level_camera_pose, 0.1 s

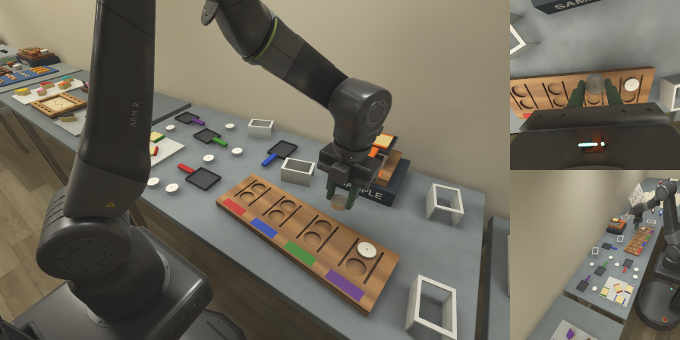R 171 415 404, 0 100 0, 73 0 -69, 37. Base. Camera 512, -3 62 78, 100 5 0
R543604351500600500573500431037 B500500500

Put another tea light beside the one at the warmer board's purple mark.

R544604338500600500573500431034
